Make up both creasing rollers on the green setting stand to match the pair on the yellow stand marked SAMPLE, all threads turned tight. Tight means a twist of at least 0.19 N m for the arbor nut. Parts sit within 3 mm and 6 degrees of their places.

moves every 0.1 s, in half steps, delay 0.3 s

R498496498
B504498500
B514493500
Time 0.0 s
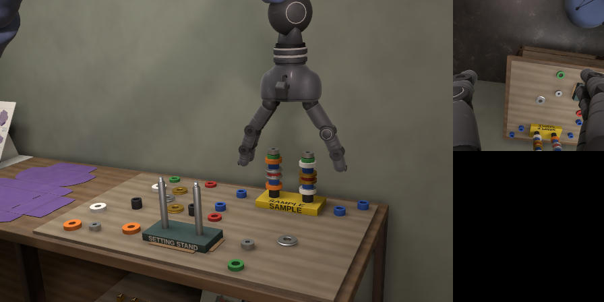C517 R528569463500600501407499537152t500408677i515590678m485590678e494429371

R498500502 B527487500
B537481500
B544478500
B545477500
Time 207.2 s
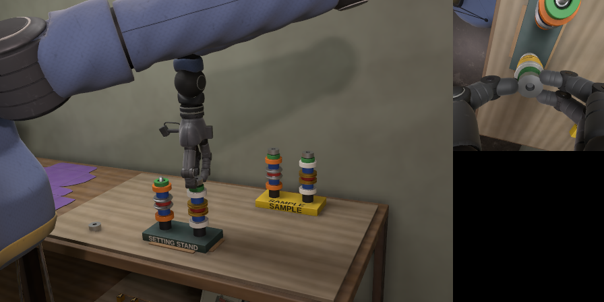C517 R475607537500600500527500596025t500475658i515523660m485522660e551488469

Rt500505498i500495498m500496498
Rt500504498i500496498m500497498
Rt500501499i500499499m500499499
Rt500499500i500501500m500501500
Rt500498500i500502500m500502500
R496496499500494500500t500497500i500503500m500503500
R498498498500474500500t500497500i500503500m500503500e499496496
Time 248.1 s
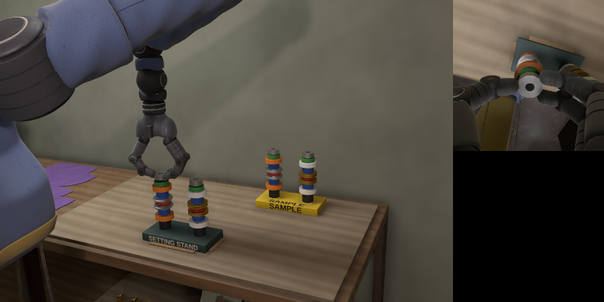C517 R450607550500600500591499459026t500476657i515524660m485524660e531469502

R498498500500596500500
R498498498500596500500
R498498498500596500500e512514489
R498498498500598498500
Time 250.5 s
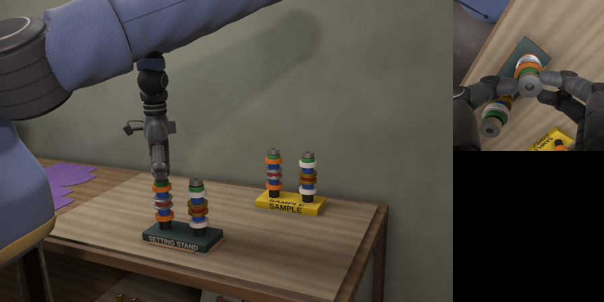C517 R450607550500600501498499600026t500475658i515523660m485523660e537480499

hold
Rt500509496i500490495m500491496
Rt500504498i500496498m500496498
R498498498498498500500t500499500i500501500m500501500
R498498498498494500500t500498500i500502500m500502500
R498498498500474500500t500497500i500503500m500503500
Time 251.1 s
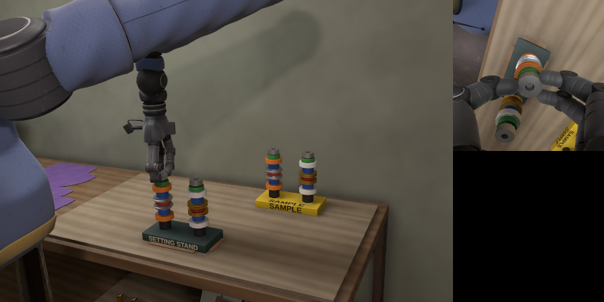C517 R450607550501600501510499599026t500475658i515523660m485523660e536479500

R498498498500452500500t500497500i500503500m500503500e505500493
R498498498500428500500
R498496500500414500500t500499500e503496493
R498496500500406500500i500501500m500501500
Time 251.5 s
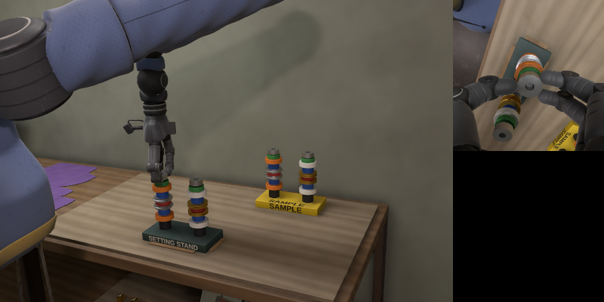C517 R451607550500600501496499600031t500472658i515526660m485526660e536479499

R498498500500406500500t500500501i500501500e505496493
R498500500500406500500m500501500
R498498500500408500500t500500501e501494496
R498496500500408500500
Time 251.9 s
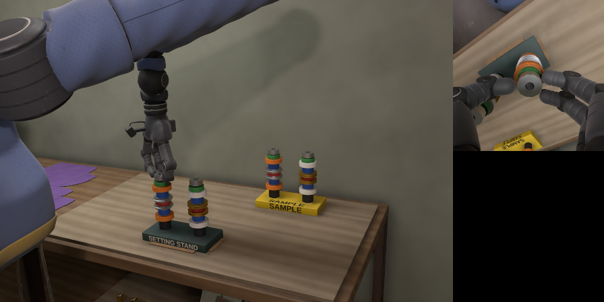C517 R451607550500600500437500577035t500471658i515527660m485528660e536478499

R496496501500406500500e503496495
R496498501500406502500
R496498501500406502500e501494496
R496498501502406500500
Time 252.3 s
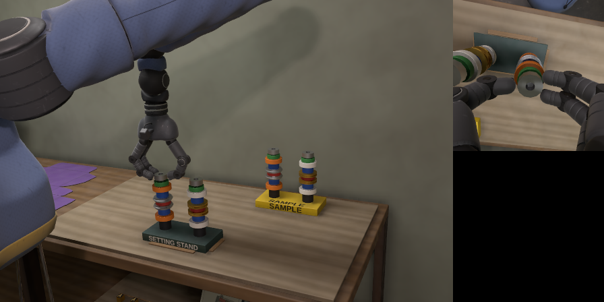C517 R451607550500600500401500517035t500471659i515528660m485528660e535476499

R496496501502406500500
R496498499500408500500e500496498
R498498498500408500500
R496496499502406500500e498492498
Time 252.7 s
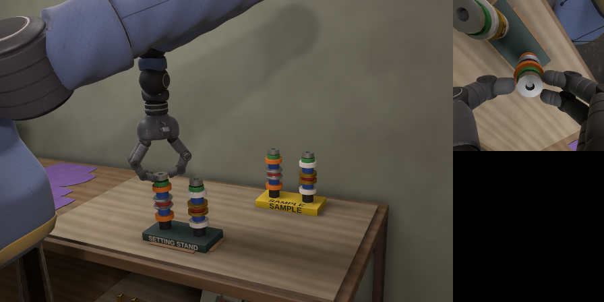C517 R451607551499600500415499448035t500471659i515528660m485528660e535475500

R494496499502406500500
R494498499500406500500e498494500
R496498499500406500500
R496496499500406500500e500494498
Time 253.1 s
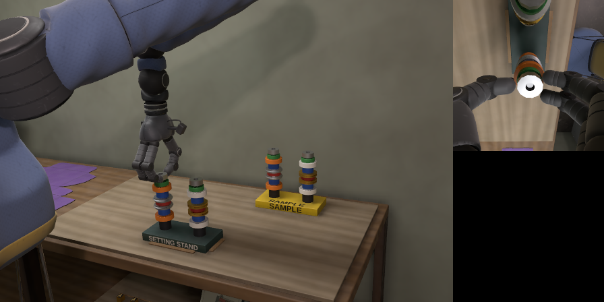C517 R451607551500600500468500405035t500471659i515528660m485528660e533473501

R496496499500406500500
R495498497500408502500e499494496
R497498496500406502500
R497498496502406500500
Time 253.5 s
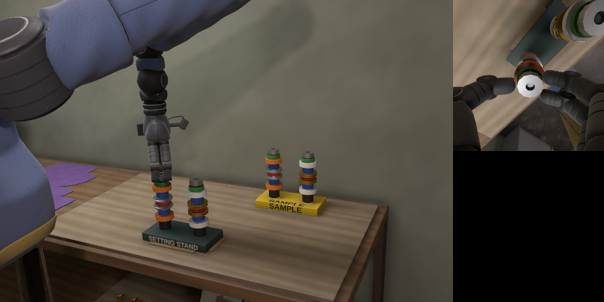C517 R450607551500600499539499408035t500471659i515528660m485528660e532471502

R495498497502408500500e500494498
R495498497500408500500
R498496498500408500500t500504500i500496500m500496500e499494496
R498496498500422500500t500505500i500495500m500495500
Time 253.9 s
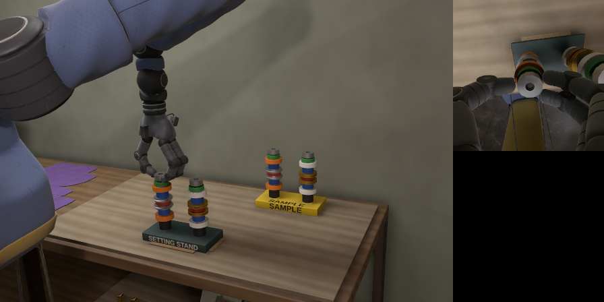C517 R450607550500600500590500455035t500471659i515528660m485528660e531469502

R498496498500440500500i500495500m500495500
R497498496500466500500t500499500i500499500m500495500
R498498498500494500500t500503498i500496498m500497499
R498498498500524500500t500508495i500492496m500494497e503502495
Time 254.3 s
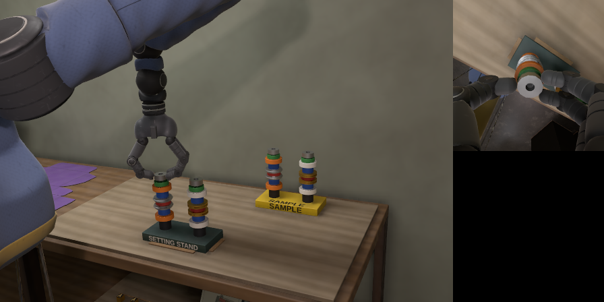C517 R450607550501600500599499516029t500474659i515525660m485525660e530467502

R496498499500550500500t500511494i500491496m500492496
R496498499500572500500t500509496i500493497m500494497
R496498501500588500500i500492497m500493497e507512495
R496498501500592500500t500510495i500491496m500492496
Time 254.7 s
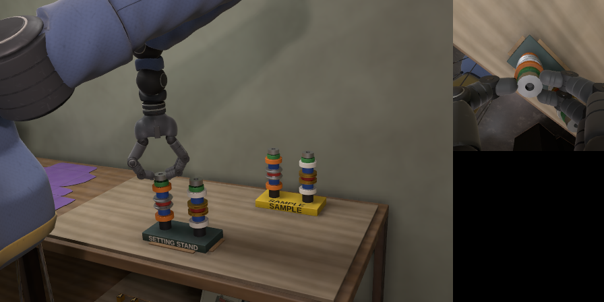C517 R450607550500600500599500513026t500475658i515524660m485523660e530467502

R496496501500594500500t500511495i500490496m500491496
R496496501500594500500e509512494
R498498500500596500500
R498498500500594500500e509512492
